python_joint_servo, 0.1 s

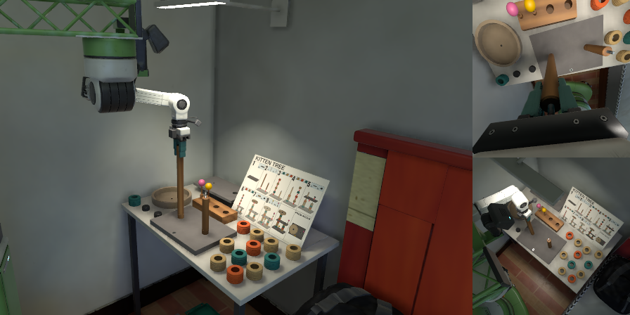R joints -101 86 101 96 -85 -79 167, 620 365 1067, 0 0 -100, 30 -95 0, 29. Torso joints 591. Base. Camera 248 -1079 1541, 39 87 -31, 92 -40 4
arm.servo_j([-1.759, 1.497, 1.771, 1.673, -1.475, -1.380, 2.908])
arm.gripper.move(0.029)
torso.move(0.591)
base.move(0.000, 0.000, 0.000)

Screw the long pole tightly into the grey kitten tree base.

arm.servo_j([-1.757, 1.495, 1.772, 1.670, -1.474, -1.379, 2.908])
arm.gripper.move(0.045)
